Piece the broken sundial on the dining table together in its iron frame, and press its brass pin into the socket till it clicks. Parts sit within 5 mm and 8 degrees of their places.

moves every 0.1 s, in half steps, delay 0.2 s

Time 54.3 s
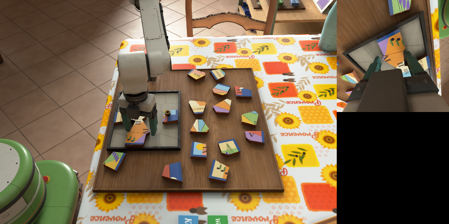C543 R471684433500600500404500528072e468593509

R559480455500462500500
R576488443500450500500
R585494436500444500500e531530439
R588498435500444500500e535526434
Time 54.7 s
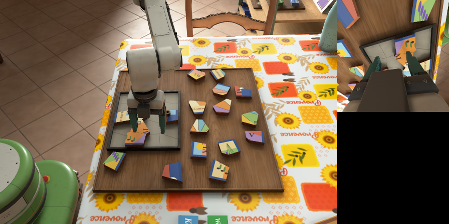C543 R480679426500600500400500508072e471593505

R588498435500444500500e532524429
R588500435498442498500e530522427
R588500433498442498500
R588500433500444498500
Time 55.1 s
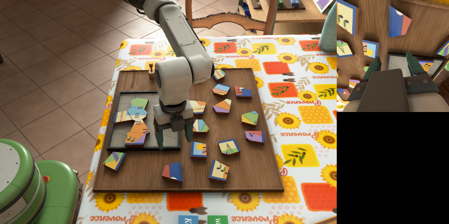C543 R499678412499600500406499466072e478599491

R582500440500448498500
R572504448500454498500
R558506459498464498500
R542510468498474498500
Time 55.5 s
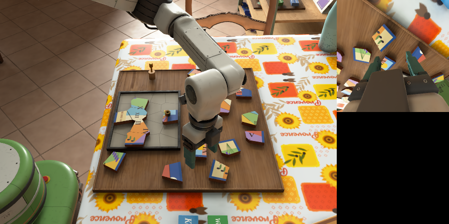C543 R514678399499600500424500435072e483602474

R527512481500484498500e507496469
R512514492
R504510501
R500506500
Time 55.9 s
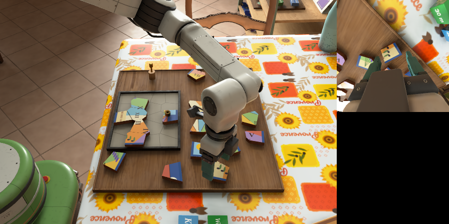C543 R524681392500600500440500420072e486603463

hold
hold
hold
R500510500
R500520500
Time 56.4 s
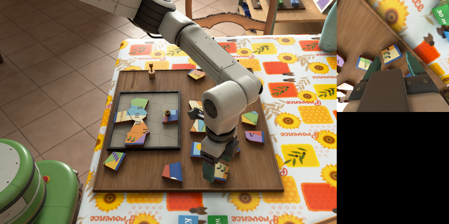C543 R524682392500600500439500420072e486603462

R500520500
R500514500
R500508500
hold
